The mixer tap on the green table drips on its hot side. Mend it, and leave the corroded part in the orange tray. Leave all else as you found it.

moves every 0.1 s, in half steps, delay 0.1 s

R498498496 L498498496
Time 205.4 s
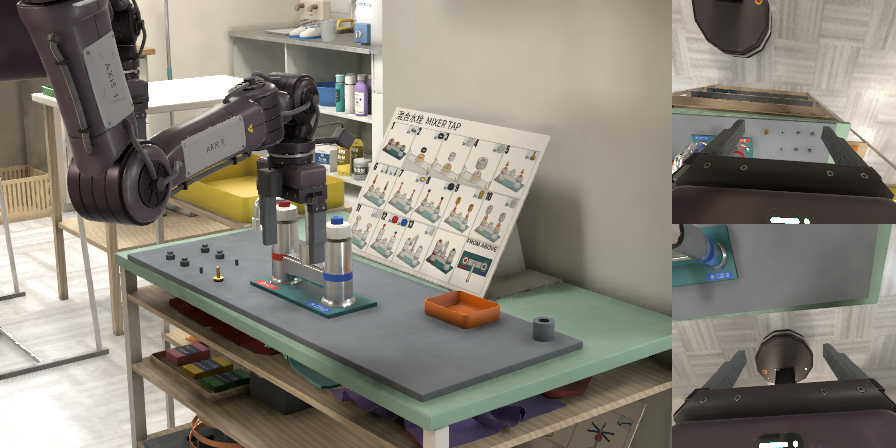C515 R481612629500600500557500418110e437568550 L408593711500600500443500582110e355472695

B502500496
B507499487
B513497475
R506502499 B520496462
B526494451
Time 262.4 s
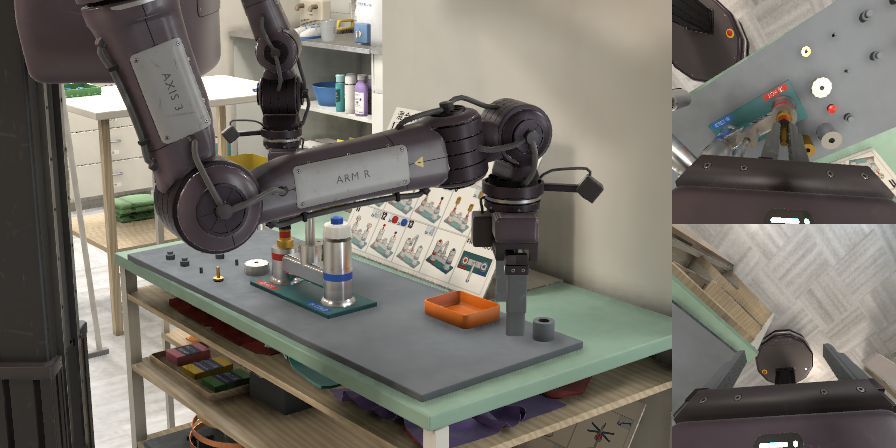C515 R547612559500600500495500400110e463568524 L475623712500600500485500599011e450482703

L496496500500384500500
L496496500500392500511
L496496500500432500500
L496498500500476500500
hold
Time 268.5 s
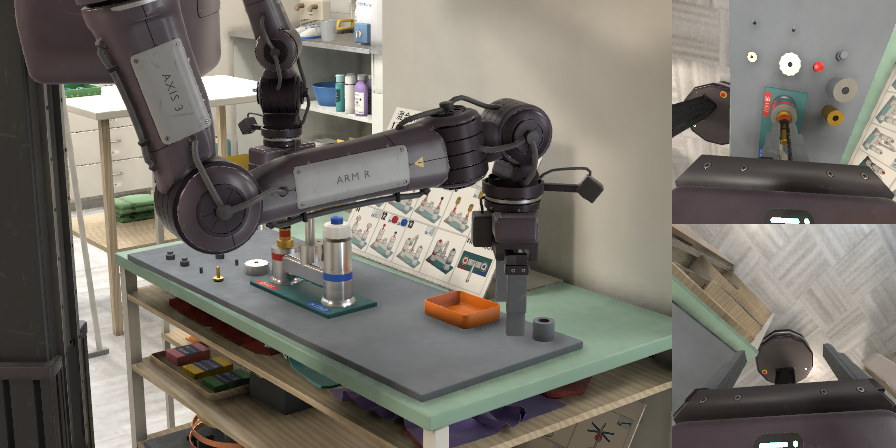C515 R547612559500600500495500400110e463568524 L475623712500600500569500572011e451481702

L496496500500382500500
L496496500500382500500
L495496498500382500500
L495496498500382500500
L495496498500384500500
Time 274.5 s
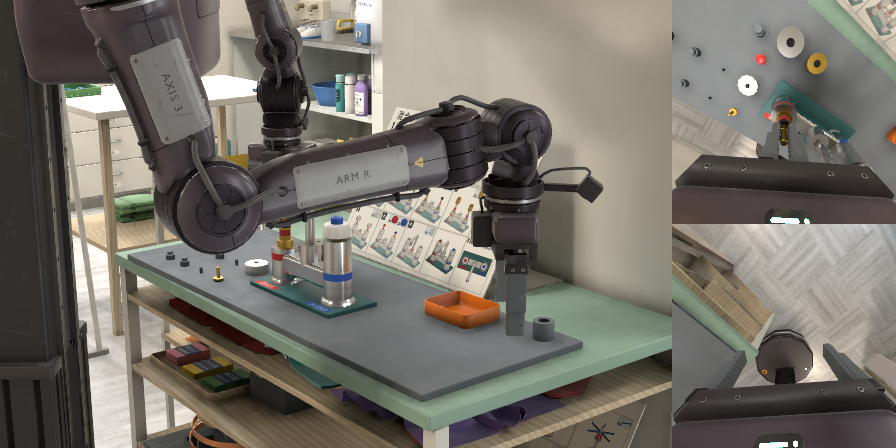C515 R547612559500600500495500400110e463568524 L475622712500600500595500469011e454480702

L497498499500384500500
L497498499502382499500
L496498500500382500500
L496498500500384500500
L497498499500382500500
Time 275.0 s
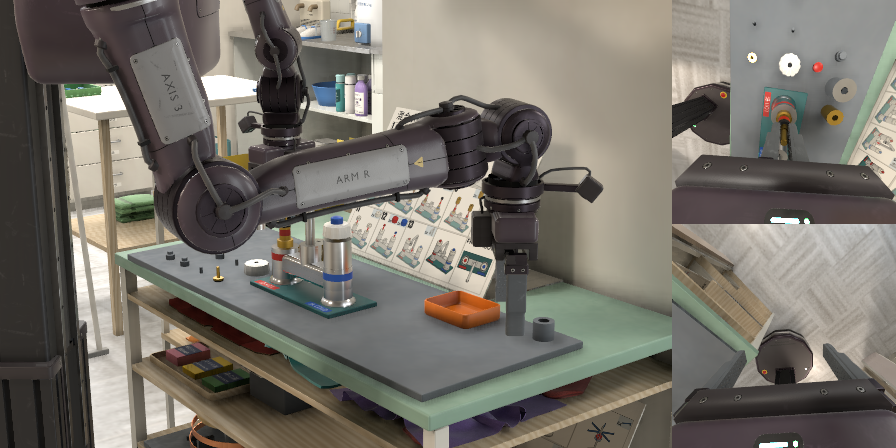C515 R547612559500600500495500400110e463568524 L475622712500600500569500572011e451480702

L497498499500382500500
L497498499500382500500
L496498500500382500500
L496498500500382500500
L496498500500384500500
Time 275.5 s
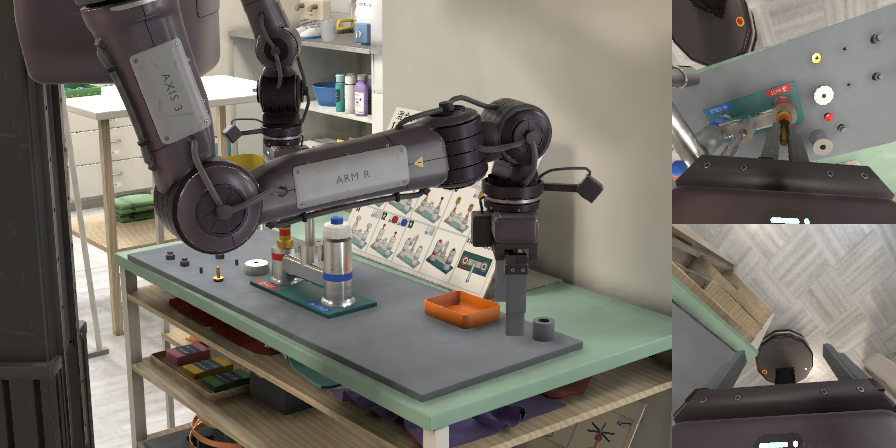C515 R547612559500600500495500400110e463568524 L475622712500600500465500594011e449481703

L496498500500392500511
L496498500500432500500
L496498500500476500500
hold
L500498496500508500500
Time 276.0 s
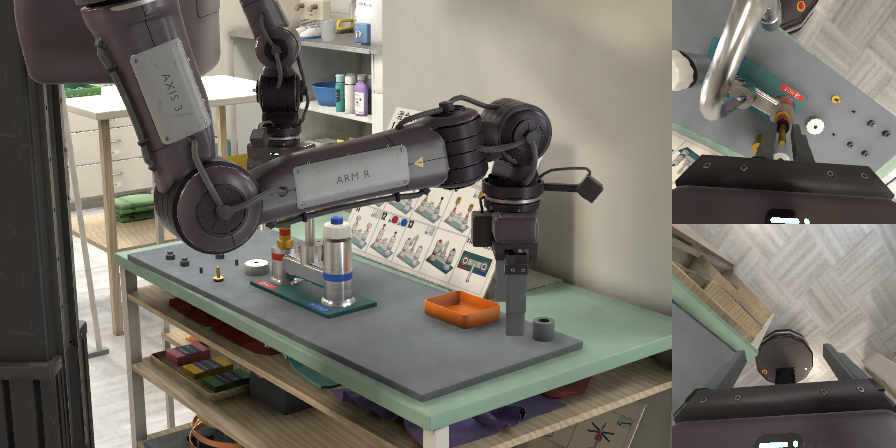C515 R547612559500600500495500400110e463568524 L474622712500600500411500545022e447482703

L500496496500548500500
L498498496500590500500
L497498499500608500500
L499498498500612500500
L497498499500612500500
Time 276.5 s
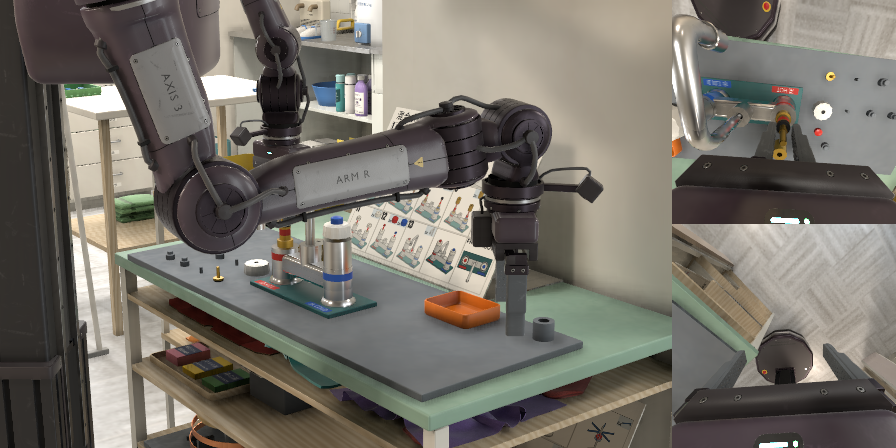C515 R547612559500600500495500400110e463568524 L475622712500600500448500586022e448481703

L499498498500612500500
L499498498500612500500
L497498497500612500500
L497498499500612500500
L499498498502604499478
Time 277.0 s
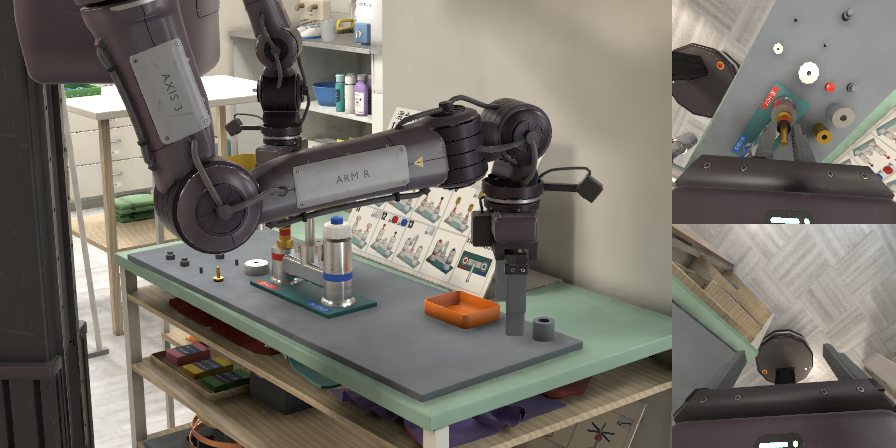C515 R547612559500600500495500400110e463568524 L474622712500600500550501586022e451480702

L499498498502564499500
L497498497500522500500
hold
hold
hold
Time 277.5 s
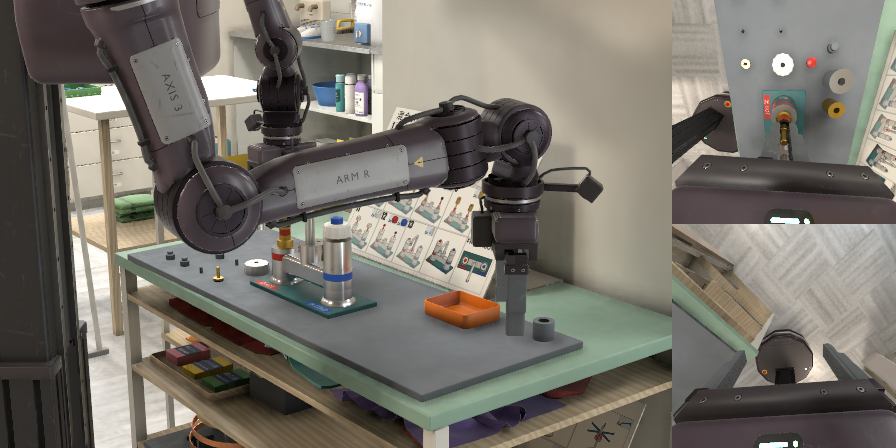C515 R547612559500600500495500400110e463568524 L475622712500600500586500551011e452480702

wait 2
L497498497500452500500
L497498497500406500500
L497498499500390500500
L497498499500388500500
L497498499500388500500
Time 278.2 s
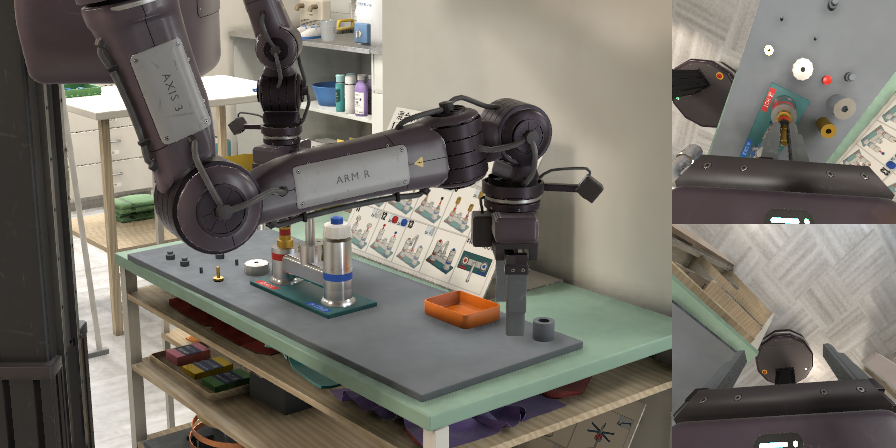C515 R547612559500600500495500400110e463568524 L475622712500600500545500589011e451480702

L497498499500388500500
L497496499500388500500
L497496499500388500500
L497494499502388499500
L497492499502396499500
